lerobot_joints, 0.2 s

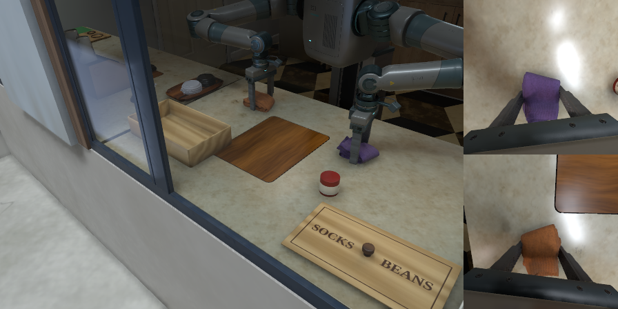R joints 82 25 -97 135 -103 88 14, 380 -66 13, 0 0 -100, 99 12 0, 86. L joints 68 89 -84 140 77 -80 -14, 340 426 13, 0 0 -100, 91 40 0, 86. Torso joints 595. Base. Camera 1202 1098 726, -41 -72 -56, -85 53 -6
{"right_j1.pos": 82.2, "right_j2.pos": 25.3, "right_j3.pos": -97.0, "right_j4.pos": 135.5, "right_j5.pos": -102.5, "right_j6.pos": 87.9, "right_j7.pos": 14.2, "right_grip.pos": 67, "left_j1.pos": 67.7, "left_j2.pos": 88.8, "left_j3.pos": -83.7, "left_j4.pos": 140.0, "left_j5.pos": 77.2, "left_j6.pos": -80.1, "left_j7.pos": -13.9, "left_grip.pos": 67, "t1.pos": 595.5, "forward.pos": 0.0, "left.pos": 0.0, "turn_left.pos": 0.0}

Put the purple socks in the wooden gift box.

{"right_j1.pos": 82.2, "right_j2.pos": 25.3, "right_j3.pos": -96.9, "right_j4.pos": 135.4, "right_j5.pos": -102.4, "right_j6.pos": 87.9, "right_j7.pos": 14.1, "right_grip.pos": 59, "left_j1.pos": 67.7, "left_j2.pos": 88.7, "left_j3.pos": -83.6, "left_j4.pos": 139.9, "left_j5.pos": 77.4, "left_j6.pos": -80.1, "left_j7.pos": -14.0, "left_grip.pos": 60, "t1.pos": 595.4, "forward.pos": 0.0, "left.pos": 0.0, "turn_left.pos": 0.0}
